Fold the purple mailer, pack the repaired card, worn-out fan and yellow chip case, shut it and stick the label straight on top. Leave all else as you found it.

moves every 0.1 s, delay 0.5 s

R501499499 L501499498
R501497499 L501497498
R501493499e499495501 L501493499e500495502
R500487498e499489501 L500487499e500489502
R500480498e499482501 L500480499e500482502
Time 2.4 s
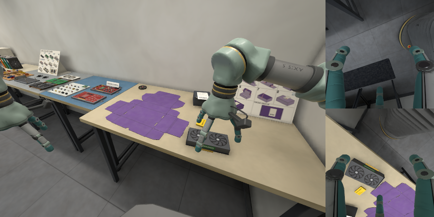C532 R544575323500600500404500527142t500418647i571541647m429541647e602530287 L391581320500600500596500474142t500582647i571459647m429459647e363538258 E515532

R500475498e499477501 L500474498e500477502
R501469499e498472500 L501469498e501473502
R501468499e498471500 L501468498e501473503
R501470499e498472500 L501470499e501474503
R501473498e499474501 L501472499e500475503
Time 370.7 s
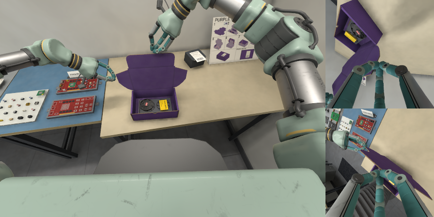C558 R494575369444583502582556510000t500493647i506504648m493504647e579543322 L438611365559576525420559510000t500507647i506496648m494496648e375549287 E498557

R502507492503500500500t500504498m505497497 Li495503497
R503504483506500500500i495497497 Lt500496498
R504506473509500500500e524516494
R504509467512500501500m504498498e528519492 Lm505503497e502501503
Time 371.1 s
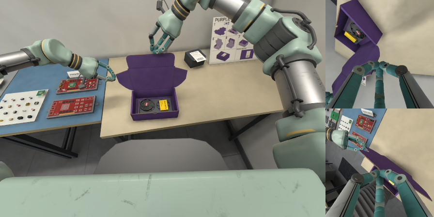C558 R494576369444583501582556510000t500492647i506504648m493504647e579544323 L438611365559576525420559510000t500507647i506496648m494496648e375549287 E498557

R504515463514500501500i496498497m503498498
R504520463515500501500t500504497m503499498
R504527466515500501500
R503532471513500501500t500508496i492499496m507498496
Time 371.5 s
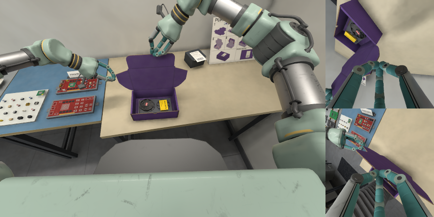C558 R494579368444583503582556512000t500492647i506503647m494502646e581546322 L438611365559576525420559510000t500507647i507496647m494496647e375549287 E498557

R502539478509500501500i491499497
R501542486m508499497
R500538493502500500500t500509497
R500530496t500509496i490498495m509497496
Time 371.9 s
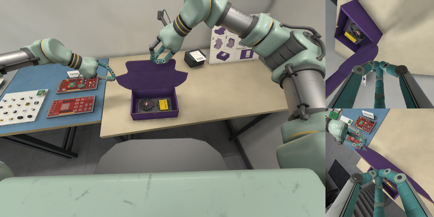C557 R495580358443580516582554520000t500490647i507500646m493501646e590550319 L438611365559576525420559510000t500507647i507496647m494496647e374548288 E498557

R501506497t500510496i488496495m511496495 Lt500496497i495502497m505502497
R501478500499500500500t500511495i487495493m513495493
R500455511493500499500i486495493m514494492
R502446521487501499500t500512494i485494491m514493491 Lt500496498
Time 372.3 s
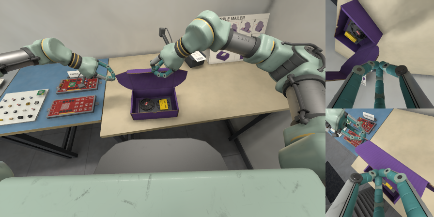C557 R496590351441577526581552527000t500491647i507500646m493501646e596558316 L438611366559576525420559510000t500507647i507496647m494496647e375548288 E498557

R521452522484505500500t500512494i484493491m515493491
R542463516484512503500t500506497i492497496m507497496
R555478509481523506500t500504498i494498497m504498497
R556490505476533508500
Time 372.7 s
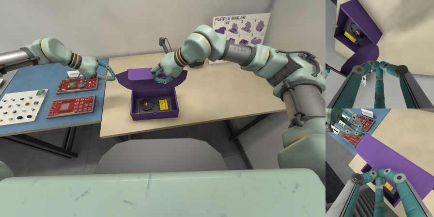C558 R496595350442577526581552528000t500492647i506501647m493502647e597561315 L438611365559576525420559510000t500507647i506496647m494496647e374548287 E498557

R550498504471539509500t500504498i494498497
R544503505469541509500
R540504506468542509500 L499499499500500499500
R539506506468542509500t500503498
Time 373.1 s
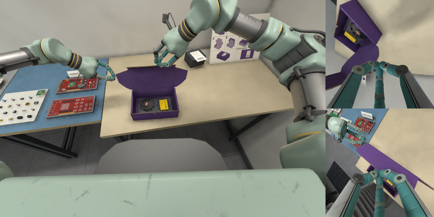C558 R501579356443580517582555515000t500493647i506503647m494503647e597550316 L438611365560576525420559510000t500507647i506496647m494496647e375548287 E498557

R539506506468542510500
R538507506468542510500i495498497
R535510506468542509500
R531514507468542509500
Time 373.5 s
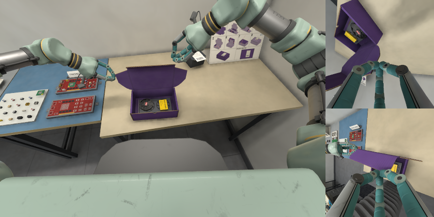C558 R518577358441579516572560466000t500492647i506503647m493504647e607551310 L438610365559577525420559510000t500507647i506496647m494496647e374548287 E498557

R526519509468541509500
R520524510468541509500
R516528512467541509500t500503498
R512532513467541509500
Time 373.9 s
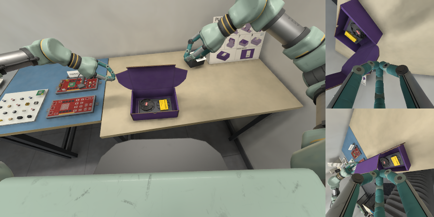C558 R531580360440578516537545418000t500492647i506503647m493504647e614555304 L438611365560576525420560510000t500507647i506496647m494496647e374548287 E498557

R510534513467541509500
R508535513467541509500
R508535514467541509500
R505535513467541509500 Lt500495498
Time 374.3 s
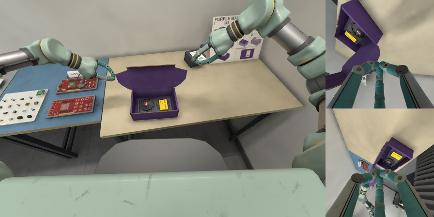C558 R540586364439578516489511401000t500492647i506503647m493504647e617559301 L438610365560576525420560510000t500507647i506496647m494496647e374548287 E498557

R496533512469538508500
R487529509473533507500
R486519505482522504500
Lt500496498
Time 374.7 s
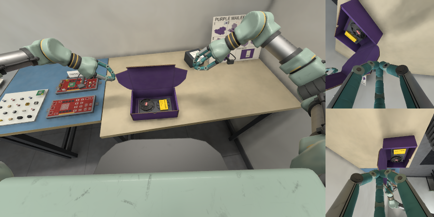C558 R543597368438577515446472420000t500492647i506503647m493504646e617566300 L438611365560576525420560510000t500507647i506496647m494496647e374548287 E498557

hold
R500499498
hold
hold
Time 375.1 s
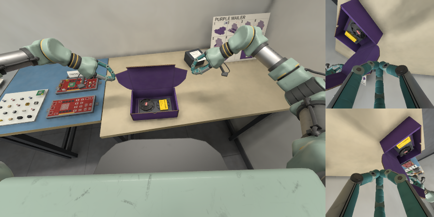C558 R543608373437576515425444465000t500492647i506503647m493503646e613573302 L438611365560576525420560510000t500507647i507495647m494495647e374548287 E498557

R495499498500501501500 L505499500
R489498497 L509500501
R487498497 L511500501i496503497m504503497
R490498496 L510499499
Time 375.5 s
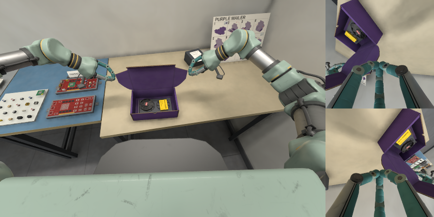C558 R541611373437576515423441477000t500492647i506503647m493503646e611575302 L438611365560576525420560510000t500507647i507495647m494495647e374548287 E498557

R494498491499500500500i495499497 L508499493499500500500
R495499484497500500500i495500498 L508498486497500500500i496501498
R495499478496500500500m505498498 L509499479496500500500
R494499474495499500500t500504498i496502499 L512499475495500500500t500495497
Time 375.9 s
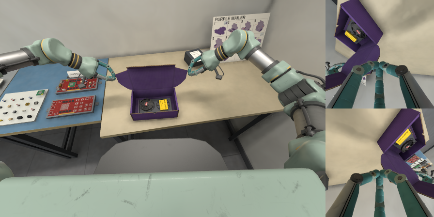C558 R539611373437576515423440478000t500492647i506503647m493503646e611575302 L439611365560576525420560510000t500507647i507495647m494495647e375548288 E498557

R491500472495499500500 L515499474495500499500t500495497i497498499
R487500472494499500500i496503499 L518500475494500499500t500495497m505502498
R484500473494500500500t500504498 L521500477494501499500e503495504
R481500476493500500500e493507502 L523500480494501499500t500496498
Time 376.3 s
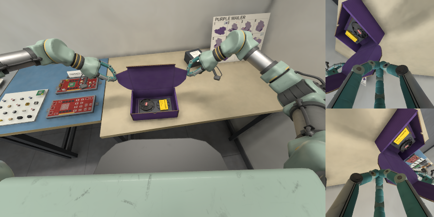C558 R537611371437576515423440479000t500491647i506501646m493503646e611575302 L441611364560576524420560509000t500508647i506498645m493496646e375548288 E498557

R478500479493500500500t500503498 L526499483493500499500
R476500482493499500500 L527500486493500500500
R475499486493499499500 L528499490493500500500
R475499490494499499500i496502498 L527499494494500500500m504501498
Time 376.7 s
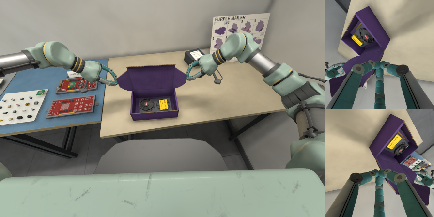C558 R535611363437577511422440482000t500490647i506501646m493502646e613576300 L444611356560578520420560505000t500508647i507498645m494496646e373547286 E498557

R482499494 L520499497t500497498i495501498
R490499496498500500500
Li495501498m504500498
hold
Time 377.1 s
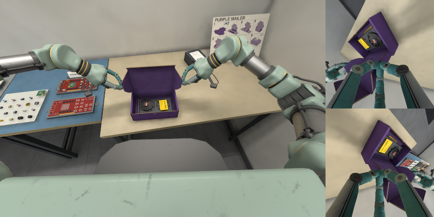C558 R529612356438578505422439487000t500491646i506502646m493503647e611578301 L451612350560578514421561501000t500508647i508496646m494497646e375546288 E498557

Rt500499500i501503501m502500500
Rt500501500i500502501
R505498500t500488500i511509501m490507500 L496499499t500501499i498500499m501498499
R514499503t500481500i518512501m481513500 L488498500t500515502i511492502m488491502
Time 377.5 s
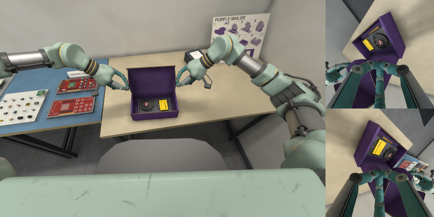C558 R522612354438579500422439490000t500491646i506504646m494502646e607578304 L458612349560579510421561497000t500508646i507495646m494497646e378545291 E498557

R522498506t500474500i523514500m471519498 L479498501t500529501i524484501m475483501
R526498507t500477500i522512500m466522497 L474498502500501500500t500530500i528483500m472482501
R525498509502498501500m472519496 L474499505501503499500t500521499i521489499m474485499
R522498513504494502500t500494500i508503500m480514497 L476498509504507499500i511495499m482489498
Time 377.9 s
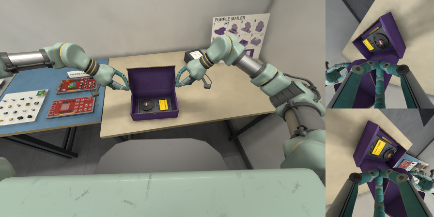C558 R522612354438579500422438490002t500490647i507506647m493502647e607578304 L458612349560579510421561497000t500508646i507495646m493497646e378545292 E498557

R516498516507490503500m491507499 L481498514507510498500t500503500i504499500m488493498
R511498518509487503500i500499500m507496503 L487498516510513498500m498499500
R505498518510486504500t500501500m512492504 L493497517511514498500t500499500i500501500m504503501
R502497518511485504500m512492504 L496498517511515498500m506504501
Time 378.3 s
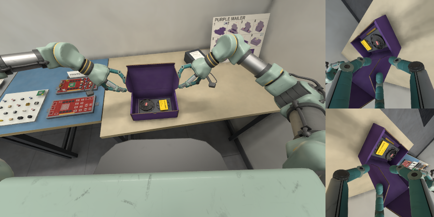C558 R529612356438579500422438490061t500462647i531520647m464520644e610577303 L452612350561579510421561498053t500536647i528481647m472483647e376545289 E498557

R500497517511485504500m508495502 L497497517512515498500m505503501
R500497517512486504500t500501500i499499500 L498497517512514498500
R500498517512486504500 L498497517512514498500t500499500i499501500m502501500
R500497517512486505500 L498497517512514498500
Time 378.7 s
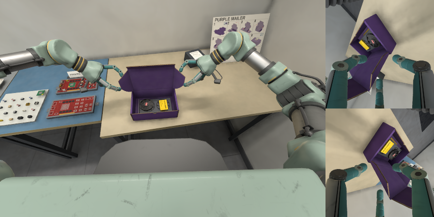C558 R534611361436577499426437477074t500459647i535521647m455527644e610576303 L446611354563577509423562512071t500542647i535478647m459476646e375548288 E498557

R500497517512486505500 L498497517512514498500m501501500
R499497517512486505500 L498497517513514497500
R498497516512487504500 L500497517513514497500
R495497516512487504500 L502497517513514497500
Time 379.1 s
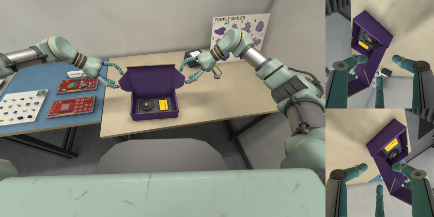C558 R534611367433574497434438457065t500460647i535521647m465521647e606575306 L445611360567574508428561533066t500541647i535479647m464479647e378550292 E498557

R490497513510489504500 L509497515511511498500
R483498508507492503500 L516498511507508499500
R481498503 L519498506504504499500
R487498500502498500500
